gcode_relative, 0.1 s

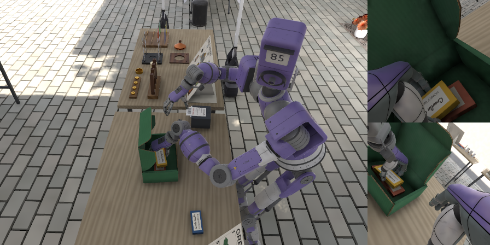R 431 -281 159, 0 0 -100, 96 28 0, 96, tips 15 -12 123, 21 106 124, 4 106 125, -12 106 122. L 545 -80 44, 0 0 -100, -100 6 0, 47, tips 15 -14 124, 20 -77 125, 4 -76 125, -13 -74 122. Base. Camera 574 856 1108, -12 -73 -67, -99 14 1

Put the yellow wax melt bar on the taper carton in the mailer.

T1 G91 G1 X0.0 Y0.0 Z0.0 A0.0 B0.0 C0.0 S95.5
T2 G91 G1 X-0.4 Y0.2 Z-1.6 A0.1 B0.1 C0.1 S32.9
T2 M100 (thumb) -0.2 4.7 0.8
T2 M100 (index) 0.1 -2.3 0.5
T2 M100 (middle) -0.1 -1.4 0.0
